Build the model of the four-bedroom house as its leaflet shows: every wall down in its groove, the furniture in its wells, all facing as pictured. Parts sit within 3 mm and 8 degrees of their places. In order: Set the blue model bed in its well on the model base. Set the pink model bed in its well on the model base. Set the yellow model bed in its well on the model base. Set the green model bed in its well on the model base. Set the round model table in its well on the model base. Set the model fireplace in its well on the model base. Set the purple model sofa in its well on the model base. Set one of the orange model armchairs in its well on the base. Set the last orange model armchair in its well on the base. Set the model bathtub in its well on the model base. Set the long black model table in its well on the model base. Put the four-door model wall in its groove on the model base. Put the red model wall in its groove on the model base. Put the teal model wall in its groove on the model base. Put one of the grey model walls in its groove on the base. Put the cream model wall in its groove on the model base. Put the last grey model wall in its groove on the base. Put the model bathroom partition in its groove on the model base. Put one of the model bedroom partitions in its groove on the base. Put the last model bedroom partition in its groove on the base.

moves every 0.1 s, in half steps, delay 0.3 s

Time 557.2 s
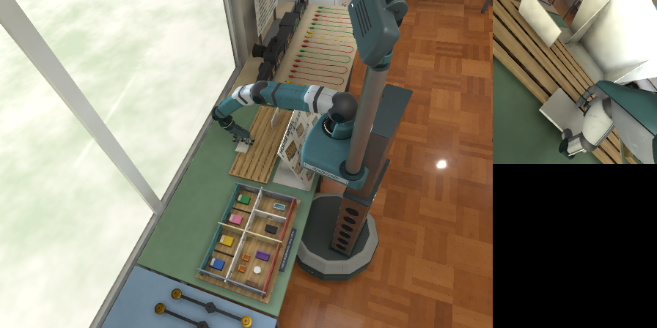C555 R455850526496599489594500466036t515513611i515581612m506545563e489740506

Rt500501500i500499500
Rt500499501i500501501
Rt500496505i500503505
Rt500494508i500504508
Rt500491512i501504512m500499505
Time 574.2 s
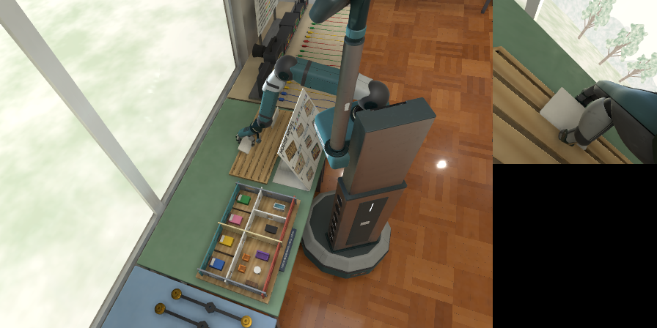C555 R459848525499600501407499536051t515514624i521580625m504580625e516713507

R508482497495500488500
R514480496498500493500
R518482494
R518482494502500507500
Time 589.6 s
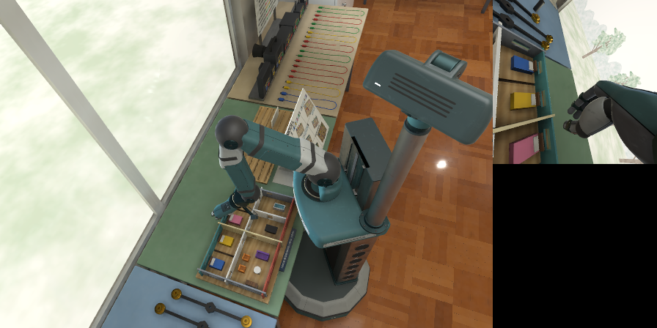C555 R437816408483594529404492472014t515532624i521561625m504561625e468679405

R515516644511528499500
R519516642511526499500
R525518641511524499500
R530520641511524499500
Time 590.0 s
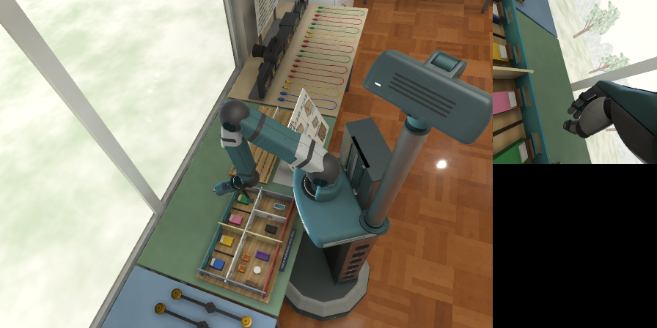C555 R438818438489592539401492492014t515532624i521561625m504561625e470683424

R534520639513524498500
R538520637511522496500
R542520636511520496500
R547522634511520496500
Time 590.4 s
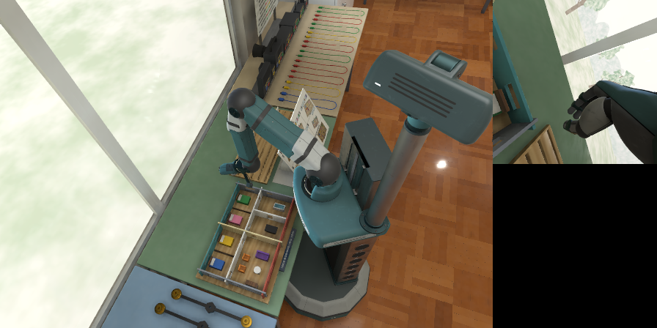C555 R443822467498589546401493510014t515532624i521561625m504561625e476688441

R552524630511520496500
R554524625510518495500
R552520609510514495500
R546518591507512495500
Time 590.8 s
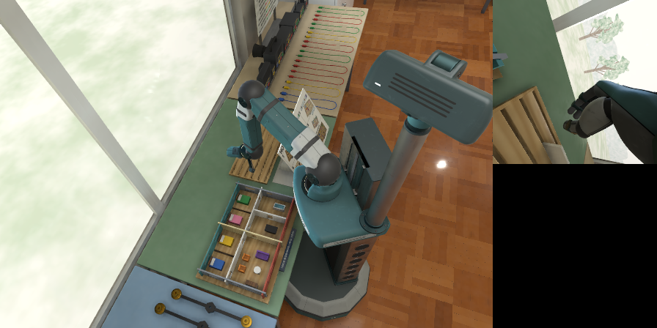C555 R452827495508585552403494524014t515532624i521561625m504561625e484694456

R534514568505508497500
R522508548504506498500
R512504526
hold
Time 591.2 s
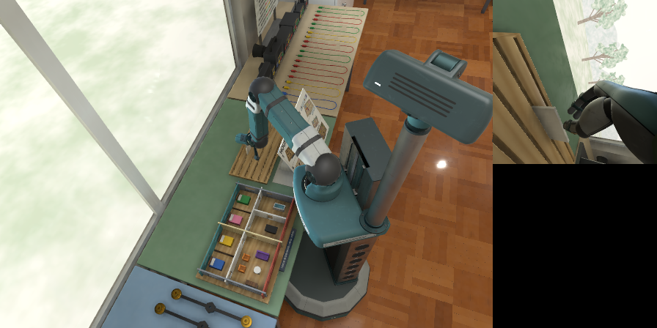C555 R462831518517581556406495535014t515532624i521561625m504561625e492701466

hold
hold
hold
R499510492505500504500
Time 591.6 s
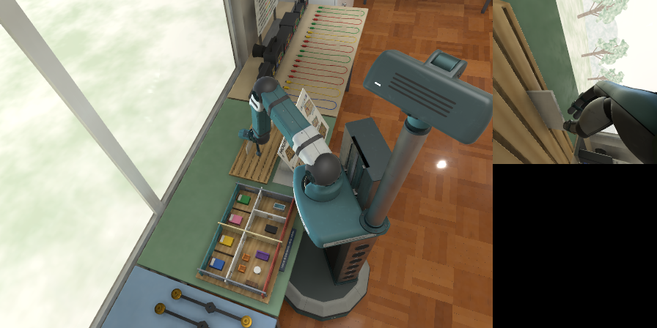C555 R466832524519580557407496537014t515532624i521561625m504561625e495703469

R497520485509500508500
R496528486508498506500
R496528492505498504500
R501526496
R503520497502500501500
